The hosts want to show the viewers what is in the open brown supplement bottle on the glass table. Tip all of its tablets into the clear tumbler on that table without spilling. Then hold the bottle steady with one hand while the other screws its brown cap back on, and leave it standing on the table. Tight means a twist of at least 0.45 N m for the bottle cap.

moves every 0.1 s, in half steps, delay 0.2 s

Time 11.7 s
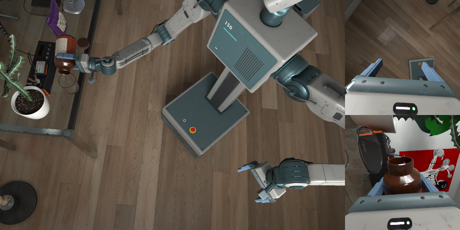C571 R398774401400500506500400494089e521785457 L596731263475596491449495586110e698658272

R503492490529500502500
R501492489529500502500
R501492489529500502500
R500492491529500502500
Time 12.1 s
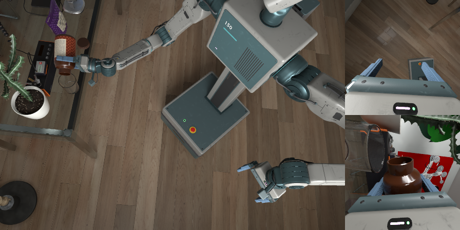C571 R399774399400497505501403476089e522786454 L596731263475596491449495586110e698658272

R500492491529500502500
R502494492530500501500
R503494490530500501500
R503494490530500501500
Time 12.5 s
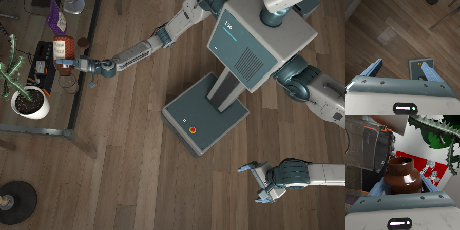C571 R398773397400495505502408461089e522786453 L596731263475596491449495586110e698658272

R501494489529498502500
R501496489529498502500
R501496489529500502500
R501496489529500502500
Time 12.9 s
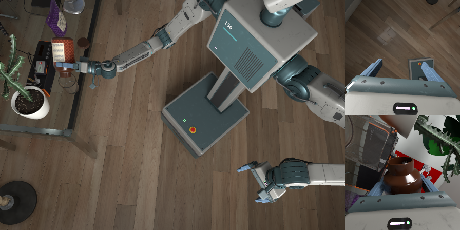C571 R399772395400494503503416447089e522786451 L596731263475596491449495586110e698658272

R501496489529500502500
R501496489529500502500
R503496490529500502500
R503496490529500502500
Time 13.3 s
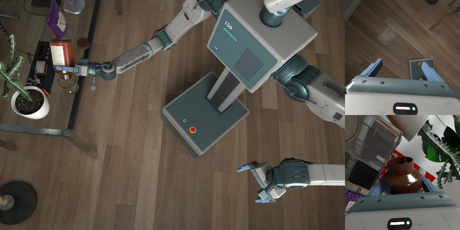C571 R399772393400492502504425434089e522787450 L596731263475596491449495586110e698658272

R501498489529500502500
R501498489529500502500
R501498489529500502500
R501498489530500501500
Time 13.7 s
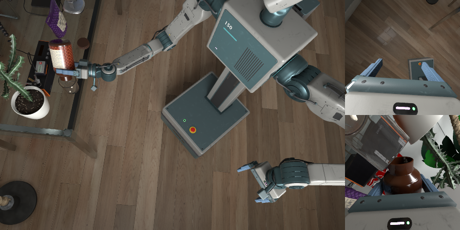C571 R399772391400491501505435424089e523787449 L596731263475596491449495586110e698658272

R501500489530500501500
R500500491529500502500
R500500491529500502500
R501500489529498502500
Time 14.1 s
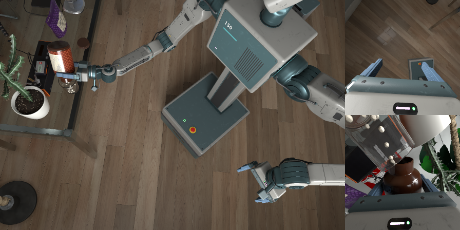C571 R399772389400490500505449414089e523787447 L596731263475596491449495586110e698658272

R501502489529498502500
R503502490529500502500
R503502490529500502500
R502502488529500502500
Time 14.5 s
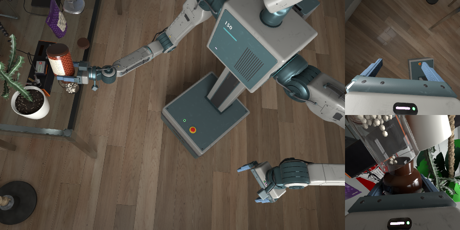C571 R399773387401489497507465406089e523787446 L596731263475596491449495586110e698658272

R502504488529500502500
R502504488529500502500
R501504489527500501500
R500502491522500501500
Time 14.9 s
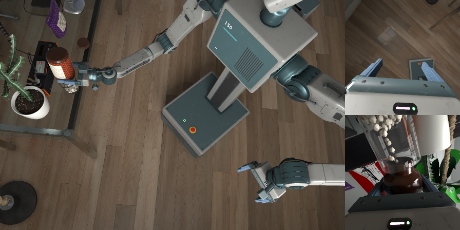C571 R400774385401488496507479402089e524787445 L596731263475596491449495586110e698658272

R500500496516500500500
hold
hold
hold
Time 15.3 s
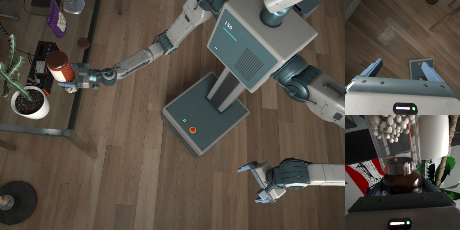C571 R400774383401488494507491401089e524788444 L596731263475596491449495586110e698658272

hold
hold
hold
hold
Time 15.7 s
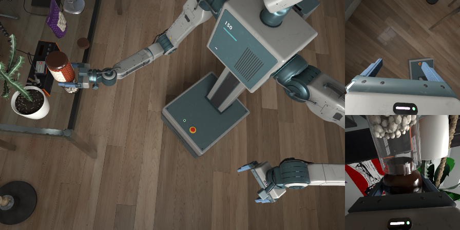C571 R400774383401488494507492401089e524788444 L596731263475596491449495586110e698658272

hold
hold
R501494505491500500500
R500492512482500499500
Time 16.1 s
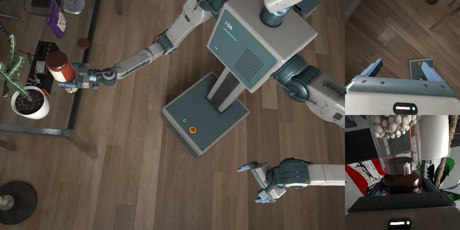C571 R400774383401488494507492401089e524788444 L596731263475596491449495586110e698658272

R499486518470500499500
R499484522462500499500
R498482524454500499500
R498482524451500497500
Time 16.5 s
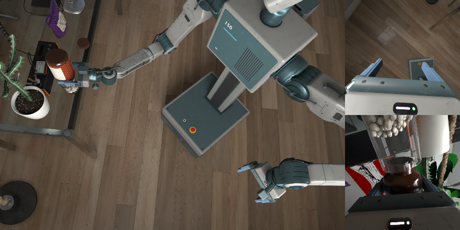C571 R399773385401488495507481402089e524788445 L596731263475596491449495586110e698658272

R499482522449500496500
R501482523449500496500
R501486523451500497500
R501488523451500497500
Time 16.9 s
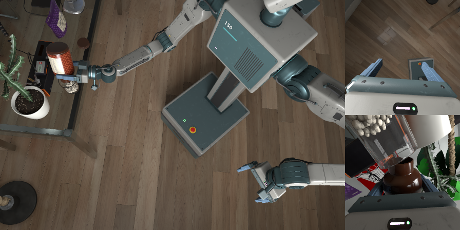C571 R399771389401489499506453412089e523787448 L596731263475596491449495586110e698658272

R499488522451500497500
R499490522449500496500
R500492521449500496500
R503492518450500495500
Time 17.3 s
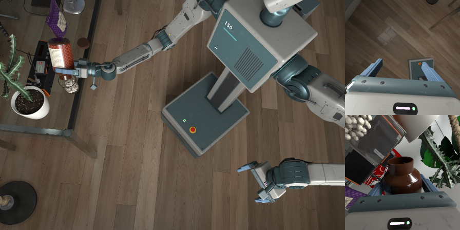C571 R399769392400491501505430428089e522786450 L596731263475596491449495586110e698658272

R515488502453498489500
R528486484457494482500
R543482460461488475500
R555480444464484470500 L502498501
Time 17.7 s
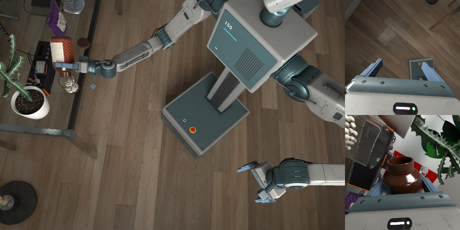C571 R400768394400495502503415447089e522786451 L596731263475596491449495586110e698658272

R562476432466482467500 L496500500501504505500
R565476427469482466500 L488502500505508512500
R566474425469480466500 L477504501508512518500
R568476426469480466500 L470506499509516524500
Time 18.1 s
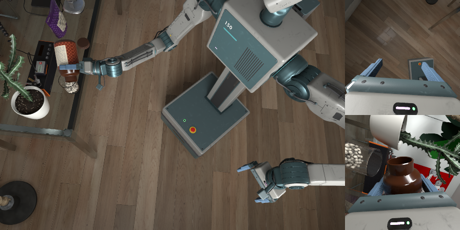C571 R408765385401511494491407465089e524787448 L595731263474596491450494586110e698658272

R565476427468480468500 L462508499509520528500
R563478430469482469500 L453508501511524534500e509658480
R561476429469482469500 L446510502511526536500e494676487
R561478429470482467500 L439510502510528538500e484684488
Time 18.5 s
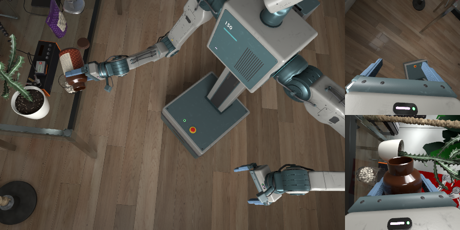C571 R420761371407529479475405482089e527789439 L589732262459591501461482590110e702681269

R560478426469480466500 L435510502509528540500
R560480426469480466500 L430512502509528540500
R560484426467480465500 L427512502509528540500
R560482428469480466500 L422512504509528540500
